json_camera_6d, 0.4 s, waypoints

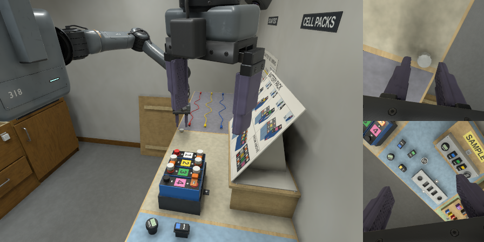R 35 -15 271, 5 86 50, 73 31 -61, 94. L 2 19 1106, 2 89 45, -100 0 3, 38. Base. Camera 563, -2 -89 -45
{"right": {"position": [0.035, -0.015, 0.271], "rotation": [0.686, -0.392, 0.612, 0.726, 0.314, -0.612], "gripper": 0.094}, "left": {"position": [0.002, 0.019, 1.106], "rotation": [-0.027, 0.450, -0.892, -1.000, 0.002, 0.031], "gripper": 0.038}, "base": [0.000, 0.000, 0.000]}

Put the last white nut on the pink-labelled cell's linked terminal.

{"right": {"position": [0.036, -0.015, 0.271], "rotation": [0.686, -0.392, 0.613, 0.726, 0.314, -0.612], "gripper": 0.094}, "left": {"position": [0.001, 0.041, 1.119], "rotation": [-0.036, 0.451, -0.892, -0.999, -0.002, 0.039], "gripper": 0.038}, "base": [0.000, 0.000, 0.000]}
